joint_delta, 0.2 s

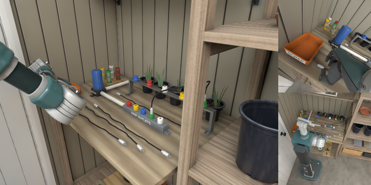R joints 40 4 -84 101 7 -81 88, 389 228 40, -5 26 -96, 99 13 -1, 14, tips 17 26 107, 17 68 107, 7 43 74, -10 40 66, -21 39 60. Torso joints 749. Base. Camera 112 -748 480, 57 71 -41, 78 -63 -2

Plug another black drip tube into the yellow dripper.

R486501493480480523509501t500499500i500500501m500500500r500500500l500500500 B500500500
